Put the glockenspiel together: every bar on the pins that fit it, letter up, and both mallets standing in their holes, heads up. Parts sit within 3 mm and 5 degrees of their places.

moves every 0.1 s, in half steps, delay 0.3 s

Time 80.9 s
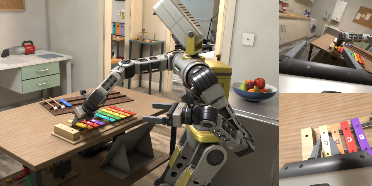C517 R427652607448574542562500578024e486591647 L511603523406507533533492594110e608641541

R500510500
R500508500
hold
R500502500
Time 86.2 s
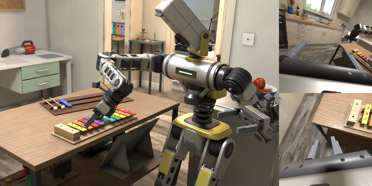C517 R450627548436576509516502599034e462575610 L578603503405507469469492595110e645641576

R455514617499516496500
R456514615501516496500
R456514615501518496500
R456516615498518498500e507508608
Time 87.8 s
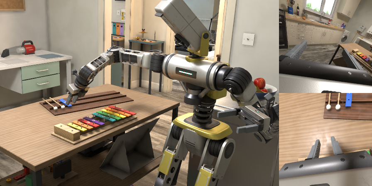C517 R412639647456584532561502579034e470581693 L578603503405507469469492595110e645641576

R456514613498516498500
R456514615498516498500
R456514613498516498500
R459512610498516498500
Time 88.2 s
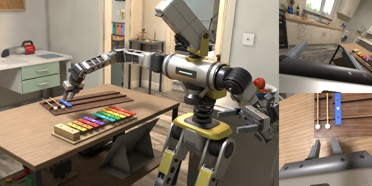C517 R403642672461585536570501572034e477582700 L579603503405507469469492595110e645641576

R466510589500512498500
R476508562500508498500
R487504532500504500500
hold
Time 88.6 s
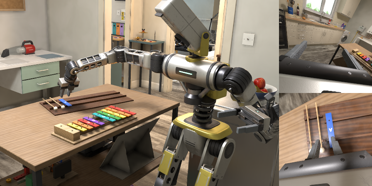C517 R394645697468586539578501562034e477582700 L578603503405507469469492595110e645641576

hold
hold
R502514502
R503530505500502500500
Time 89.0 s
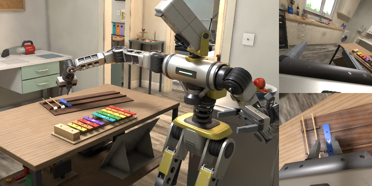C517 R390646705470587540580500559034e475582699 L578603503405507469469492595110e645641576

R505552507
R505564507
R503550507
R502526502
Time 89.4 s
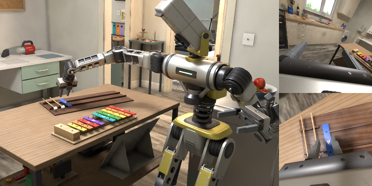C517 R391649706470587540581500559034e475583698 L579603503405507469469492595110e645641576

R502508500
hold
hold
R498500500500500500480
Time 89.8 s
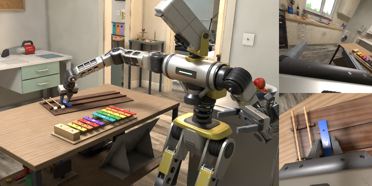C517 R391660707471587541581500559034e473584696 L578603503405507469469492595110e645641576

hold
hold
hold
R500498500
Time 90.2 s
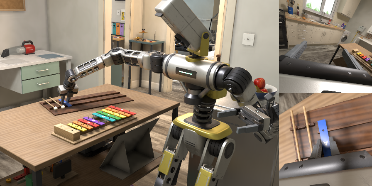C517 R391660707470587541581500559024e473584696 L579603503405507469469492595110e645641576

R500488500
R502472498
R510448490
R520434476500498500500
R544444448500494500500
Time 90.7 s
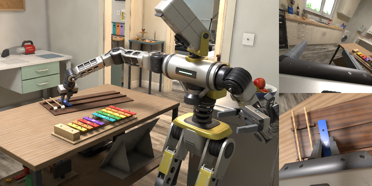C517 R391658707471587540581500559024e473584696 L578603503405507469469492595110e645641576

R567466421500492500500
R579484405500490498500
R582496401500490498500
R582502401500490498500e512502509
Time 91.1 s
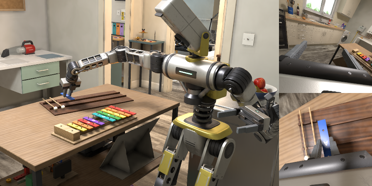C517 R398646699469586539579501561024e479582702 L578603503405507469469492595110e645641576

R583502402500488500500e503504503
R583502402498488498500e493502496
R583502402498490498500e482500488
R582502399498490498500e471502475
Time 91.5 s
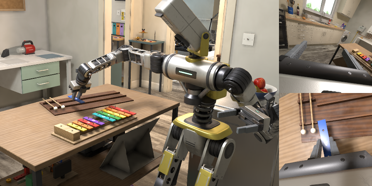C517 R415645678466586538574500567024e484581706 L578603503405507469469492595110e646642576

R584502400500488498500
R584502400500488498500
R581506405500490500500
R567510421500492500500
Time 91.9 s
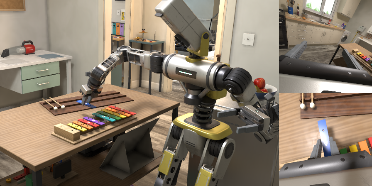C517 R433644657463586534568500573024e481582704 L578603503405507469469492595110e646642576

R550516442500494498500
R528520467e471502467
R511520486
R501512496498500500500
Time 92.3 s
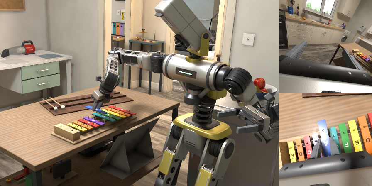C517 R448646639460586532563500578024e471583694 L578603503405507469469492595110e645642576

hold
hold
hold
R500502500
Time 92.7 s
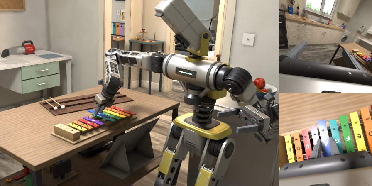C517 R451649636461587531562500578024e467584689 L578603503405507469469492595110e645641576

R500506500
R500510500500498500500
R500510500
R500512500
R500512498
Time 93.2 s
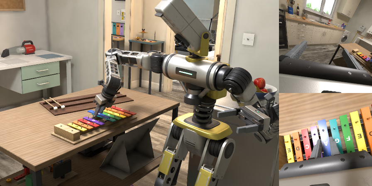C517 R451650636461587531562500578024e467584689 L578603503405507469469492595110e645641576

R500512498
R500510500
R500512500
R500510500
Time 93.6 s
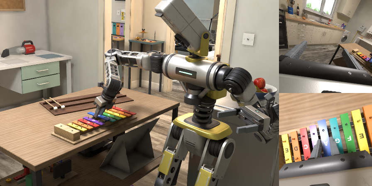C517 R451652636460587531562500579024e467585688 L578603503405507469469492595110e645641576

R500510500
R500510500
hold
R500502500
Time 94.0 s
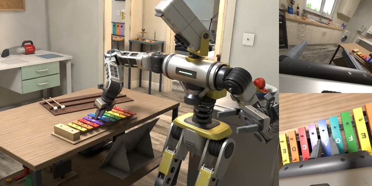C517 R450655636461587531562500579024e466585688 L578603503405507469469492595110e645641576

hold
hold
R500500500500500500510
R500500500500500500504
hold
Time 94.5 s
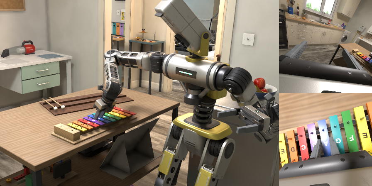C517 R450656636461587531562500579024e466586687 L578603503405507469469492595110e645641576

hold
R500498500
R500488500
R500474500
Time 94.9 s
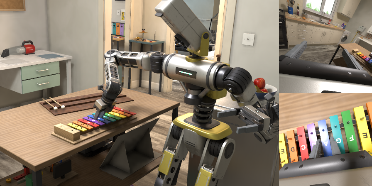C517 R450656636460587531562500579028e466586687 L578603503405507469469492595110e645641576

R500452500
R500428500
R500404500
R500392500
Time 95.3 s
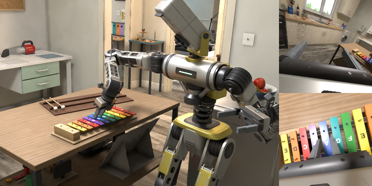C517 R450652636461587531562500579028e466585688 L578603503405507469469492595110e645641576

R500404500
R500420500
R498428502e497480495 Le500500502
R498442500e499474494
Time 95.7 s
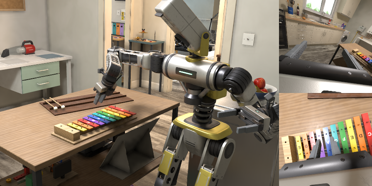C517 R451631636460587530561501579028e468582691 L579603503405507469469492595110e645641576

R498458500e499472496 Le497498503
R500470500e503472497
R500470500e503472497
R500468500e504470499
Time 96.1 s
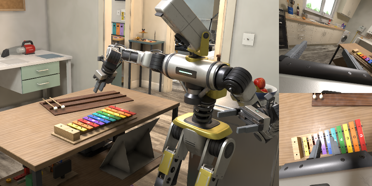C517 R450618636460587530562500579028e468578691 L578603503405507469469492595110e645641576

R500468500e504470499
R498468500e504474499
R498466500e505474497
R500456500e509464498
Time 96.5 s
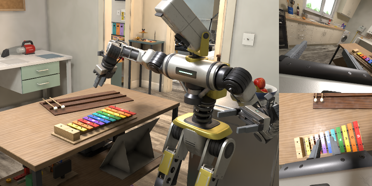C517 R451611636461587531562500579028e469572691 L578603503405507469469492595110e645641576

R500450500e511458498
R500466500e508472500
hold
hold
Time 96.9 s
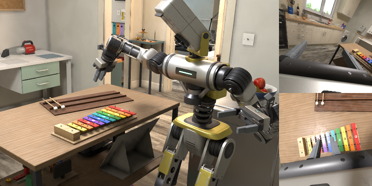C517 R450603636461587531562500579028e470565691 L578603503405507469469492595110e645642576

hold
R500502500 L500502500
R500510500e500510500 L500510500e502510500
R500524500e500526500 L500524500e502524498
R500540500e500538500 L500538500e500538500
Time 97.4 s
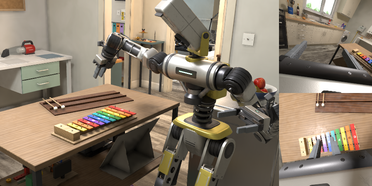C517 R450600636461587531562500579028e471562691 L578603503405507469469492595110e645641576

R500550500e498546500 L500550500e495544505
R500552500e498548500 L500552500e494546507
R500548500e500544500 L500548500e497544503
R500544500e500542500 L500544500e500542500
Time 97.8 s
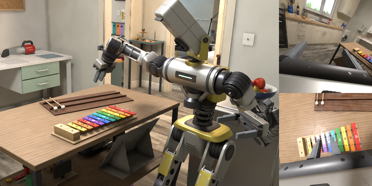C517 R450606636461587531562500579028e471567691 L578609503405507469469492595110e645646577

R500538500e500540500 L500540500e502542498
R500540500e500542500 L500540500e502542498
R500538500e500540498 L500536500e503542497
R500528500e500534498 L500528500e507538489
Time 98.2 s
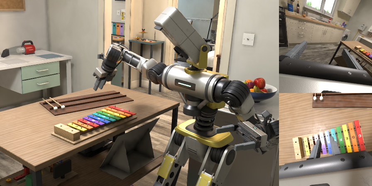C517 R450617636461587531562500579028e471576691 L579620503405507469469492595110e644656578

Re500518498
hold
hold
hold
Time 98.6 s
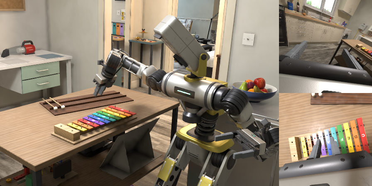C517 R450624636461587531562500579028e471585691 L578627503405507469469492595110e645664577

hold
R477512501502504500500e495508497
R448524505503506503500e488524491
R418536520505508505500e488544497
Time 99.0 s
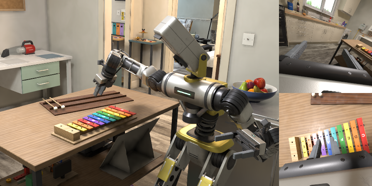C517 R450623636460587531562500579028e471585690 L578626503405507469469492595110e645665576

R401542541506510508500e496550509
R398540563506510508500e507554522
R402532579506510508500e512554527
R410528591506510508500
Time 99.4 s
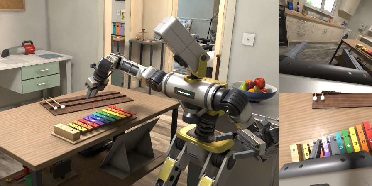C517 R438629639460585535566499575028e469590690 L579626503405507469469492595110e645665576

R415524598505508507500
R418522601505506507500
R420520603505506505500
R418522601505508505500
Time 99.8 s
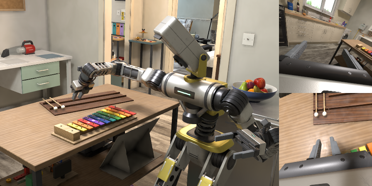C517 R417636656460581542571499570028e472601695 L578626503405507469469492595110e645665576

R418520601506508508500
R418520601506506508500
R418520601505506505500
R418522599505508505500
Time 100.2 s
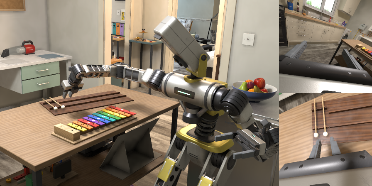C517 R400641678460578547575499566028e476606699 L579626503405507469469492595110e645665576

R421522595505508505500
R435516580505504507500
R453508555503502507500
R475504529
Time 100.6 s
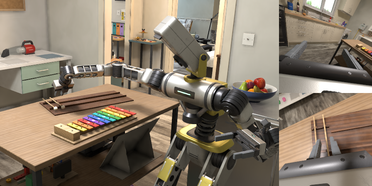C517 R383646699460575553579498561028e473604697 L579626503405507469469492595110e645665576

hold
hold
R498498498500500500500
hold
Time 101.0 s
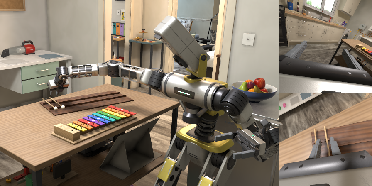C517 R375648710460573555580500559028e468601691 L578626503405507469469492595110e645665576

hold
R502514500500502500491
R504530499
R504548499
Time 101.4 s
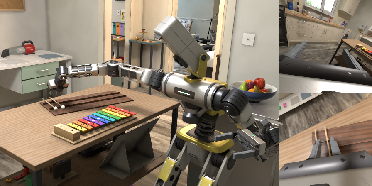C517 R375647709459573555580500560028e468601690 L578626503405507469469492595110e645665576

R504558501
R502546500
R502524500e498510500
R500508498e500508502
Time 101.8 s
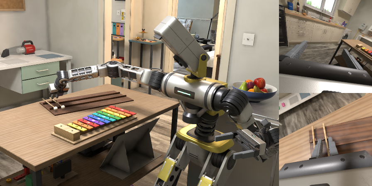C517 R375655709460573556581500559019e468602690 L579626503405507469469492595110e645665576

hold
R500500500
hold
R500500500500502500481
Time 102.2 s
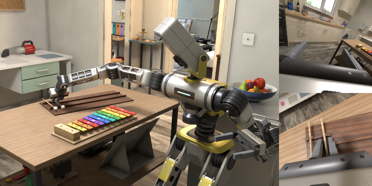C517 R376660709460573555581500559019e467604689 L579626503405507469469492595110e646666576

hold
hold
hold
R500498500
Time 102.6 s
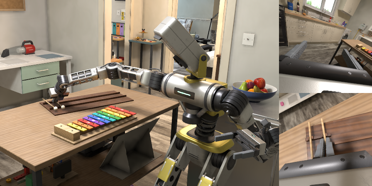C517 R376660709460573556581500558006e467604689 L579626503405507469469492595110e646665576

R500488500
R500472500
R503448495498500500500
R508430483495500497500
R522430449483504494500
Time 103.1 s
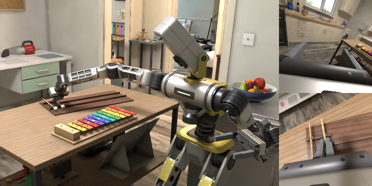C517 R376658709460573556581500558006e467604689 L578626503405507469469492595110e646665576

R535442416472510490500
R546462394462512485500
R551478382459512483500
R552488378457512482500
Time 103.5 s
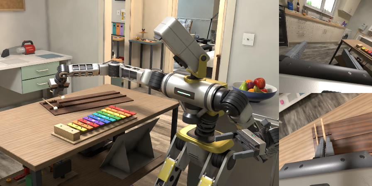C517 R379645702463579549582503557006e469602692 L578626503405507469469492595110e646665576

R552488376456512484500
R553488374456512484500
R553488374457512482500
R553488374457512482500
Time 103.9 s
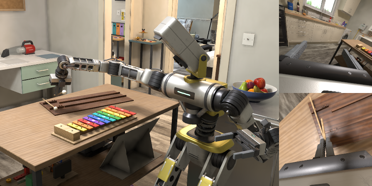C517 R389639677477594526588509547006e468600690 L578626503405507469469492595110e646665576

R553488374457514482500
R553486374457514482500e499494496
R553484374456512484500e497490495
R553484374454512484500
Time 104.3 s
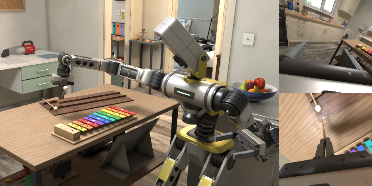C517 R401636651489599498592511536006e467599689 L578626503405507469469492595110e646665576

R551484374455512482500
R551482374455512482500
R551480374457514482500
R550482376456514484500
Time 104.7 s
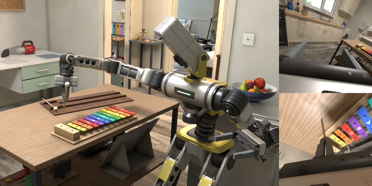C517 R412633625498594467596510525006e467598688 L579626503405507469469492595110e645665576

R549486380456512484500
R540498402464510486500
R528512428474508488500
R515520460485506493500
